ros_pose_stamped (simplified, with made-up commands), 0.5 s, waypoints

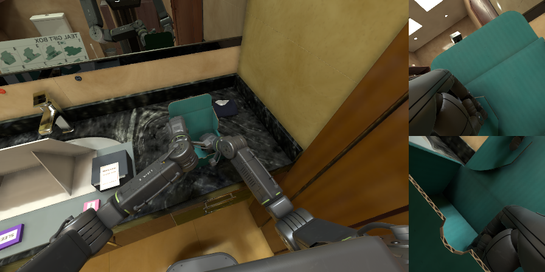R 552 -83 12, 19 18 -97, 84 48 26, 0, tips 18 37 67, 15 39 104, 5 37 62, -9 34 56, -18 32 50. L 579 -9 143, 61 -8 -79, -78 -20 -59, 0, tips 18 -37 68, 15 -36 103, 5 -37 63, -8 -34 56, -19 -33 50. Base. Head -10 51. Camera 123 -13 638, 62 -11 -78, -17 -98 0
right_pose: {position: {x: 0.5525, y: -0.0834, z: 0.0119}, orientation: {x: 0.495, y: 0.859, z: 0.126, w: 0.041}}
right_gripper: {position: 0.0000}
right_thumb: {thumb_x: 0.0180, thumb_y: 0.0372, thumb_z: 0.0674}
right_index: {index_x: 0.0146, index_y: 0.0394, index_z: 0.1042}
right_middle: {middle_x: 0.0053, middle_y: 0.0367, middle_z: 0.0620}
right_ring: {ring_x: -0.0086, ring_y: 0.0341, ring_z: 0.0560}
right_little: {little_x: -0.0185, little_y: 0.0323, little_z: 0.0503}
left_pose: {position: {x: 0.5791, y: -0.0093, z: 0.1430}, orientation: {x: -0.722, y: 0.609, z: -0.275, w: 0.177}}
left_gripper: {position: 0.0000}
left_thumb: {thumb_x: 0.0176, thumb_y: -0.0367, thumb_z: 0.0677}
left_index: {index_x: 0.0152, index_y: -0.0359, index_z: 0.1029}
left_middle: {middle_x: 0.0052, middle_y: -0.0369, middle_z: 0.0629}
left_ring: {ring_x: -0.0081, ring_y: -0.0337, ring_z: 0.0555}
left_little: {little_x: -0.0189, little_y: -0.0328, little_z: 0.0502}
base: {forward: 0.0000, left: 0.0000, turn_left: 0.000}
head: {pan: -0.175, tilt: 0.891}

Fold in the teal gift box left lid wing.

right_pose: {position: {x: 0.5521, y: -0.0849, z: 0.0002}, orientation: {x: 0.496, y: 0.860, z: 0.118, w: 0.038}}
right_thumb: {thumb_x: 0.0181, thumb_y: 0.0377, thumb_z: 0.0675}
right_index: {index_x: 0.0136, index_y: 0.0455, index_z: 0.1053}
right_middle: {middle_x: 0.0052, middle_y: 0.0362, middle_z: 0.0627}
right_ring: {ring_x: -0.0087, ring_y: 0.0341, ring_z: 0.0559}
right_little: {little_x: -0.0184, little_y: 0.0323, little_z: 0.0503}
left_pose: {position: {x: 0.5832, y: -0.0106, z: 0.1420}, orientation: {x: -0.722, y: 0.609, z: -0.275, w: 0.180}}
left_thumb: {thumb_x: 0.0181, thumb_y: -0.0374, thumb_z: 0.0675}
left_index: {index_x: 0.0140, index_y: -0.0419, index_z: 0.1054}
left_middle: {middle_x: 0.0050, middle_y: -0.0364, middle_z: 0.0630}
left_ring: {ring_x: -0.0079, ring_y: -0.0336, ring_z: 0.0556}
left_little: {little_x: -0.0187, little_y: -0.0328, little_z: 0.0509}
